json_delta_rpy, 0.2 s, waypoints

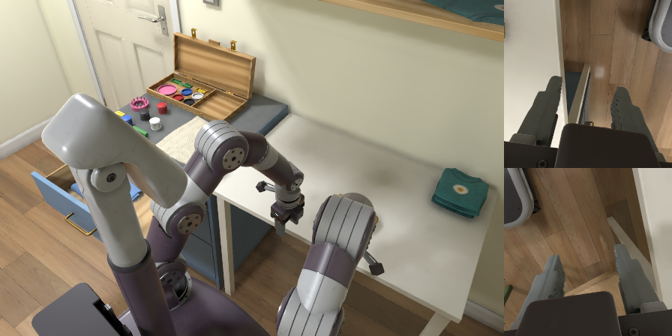R 436 -102 840, 8 0 -100, 100 -4 8, 53. L 451 107 842, 9 0 -100, -99 4 -9, 52. Base. Camera -158 -293 1751, 55 49 -68, 67 -74 0

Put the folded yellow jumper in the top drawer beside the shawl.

{"right": {"position": {"x": 22.4, "y": 17.0, "z": 13.7}, "rotation": {"roll": 2.0, "pitch": -1.2, "yaw": 1.2}, "grip": 0.59}, "left": {"position": {"x": 17.9, "y": -8.6, "z": 13.7}, "rotation": {"roll": -2.3, "pitch": -0.9, "yaw": 0.8}, "grip": 0.58}, "base": {"forward": 0.0, "left": -0.1, "turn_left": 0.0}}
